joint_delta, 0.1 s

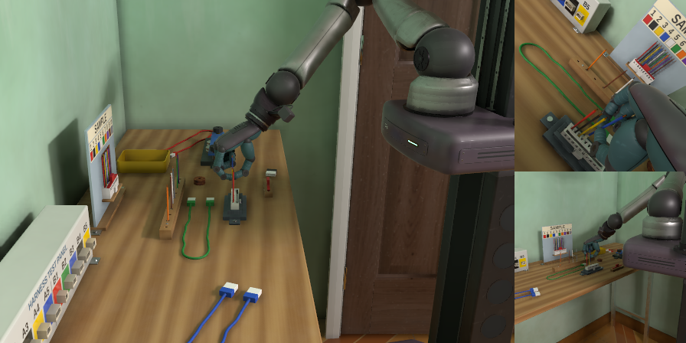R joints 83 70 58 121 45 -20 -112, 466 -144 75, 7 6 -100, 99 9 7, 0, tips 17 38 106, 19 51 108, 6 45 62, -10 42 56, -22 42 51. Torso joints 716. Base. Camera 689 1033 548, -22 -91 -35, -97 23 1

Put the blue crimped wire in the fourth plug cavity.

R515528512511459469505500t504525480i507475476m500500500r500500500l500500500 B500500500
